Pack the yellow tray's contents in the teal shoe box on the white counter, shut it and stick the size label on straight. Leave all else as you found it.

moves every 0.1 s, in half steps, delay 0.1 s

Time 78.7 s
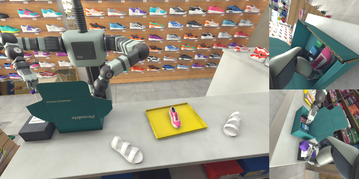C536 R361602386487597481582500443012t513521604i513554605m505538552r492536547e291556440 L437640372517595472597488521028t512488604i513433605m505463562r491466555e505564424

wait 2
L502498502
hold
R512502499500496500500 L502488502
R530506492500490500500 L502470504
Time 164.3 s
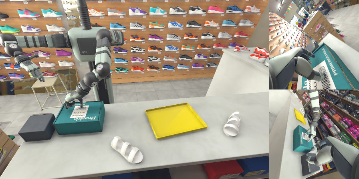C536 R365595400521597485579475445012t512522605i513557606m506536563r492534555e288563468 L414621375486599496595515526040t513497604i512425606m506464562r492466555e454548438

L543452528498490504500e497442522
L564456545498484504500e514426531
L581464554498480504500e526426535
L591466557498478504500
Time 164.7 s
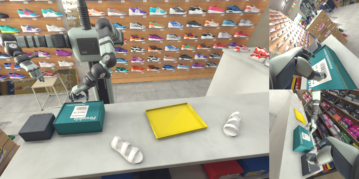C536 R365595400521597485579474445012t512522605i513557606m506536563r492534555e288563468 L430611385484598491590518539040t513497604i512425606m506464562r492466555e456532445

L593468557500478504500
L589470555500480504500
L589470555500478504500
L591468557498478504500
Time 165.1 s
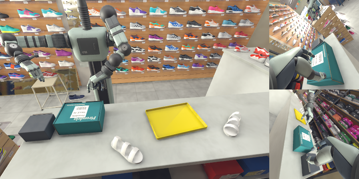C536 R365595400521597485579475445012t512522605i513557606m506536563r492534555e288563468 L450604396482598487582522554040t513497604i512425606m506464562r492466555e463520454

L591468557498478504500
L589470557500478504500
L589470555500480504500e556468547
L572474544500484504500e552474545
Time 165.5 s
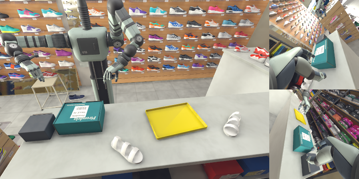C536 R365595400521597485579474445012t512522605i513557606m506536563r492534555e288563468 L467598407481597483572525564040t513497604i512425606m506464562r492466555e473512464

L552482533500488502500
L529490517500494500500
L508496506500498500500
hold
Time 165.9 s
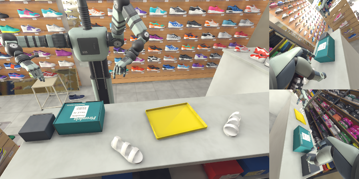C536 R365595400521597485579475445012t512522605i513557606m506536563r492534555e288563468 L474596411481597482568526569040t513497604i512425606m506464562r492466555e478509468

hold
hold
hold
L504500502
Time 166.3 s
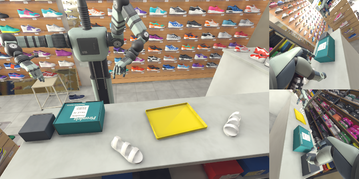C536 R365595400521597485579475445012t512522605i513557606m506536563r492534555e288563468 L474596411481597482568526569040t513497604i512425606m506464562r492466555e478509468

L504500498
hold
L500500502
hold
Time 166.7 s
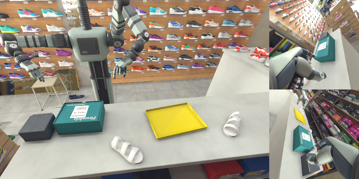C536 R365595400521597485579475445012t512522605i513557606m506536563r492534555e288563468 L474596410481597482568526569040t513497604i512425606m506464562r492466555e478510468

hold
hold
hold
hold
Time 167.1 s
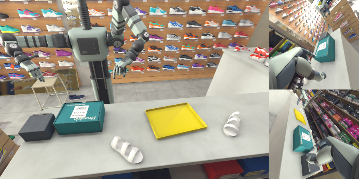C536 R365595400521597485579475445012t512522605i513557606m506536563r492534555e288563468 L474596411481597482568526569040t513497604i512425606m506464562r492466555e478510468

hold
hold
hold
hold
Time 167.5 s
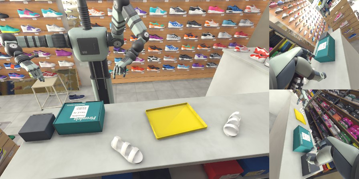C536 R365595400521597485579475445012t512522605i513557606m506536563r492534555e288563468 L474596411481597482568526569040t513497604i512425606m506464562r492466555e478510468

done
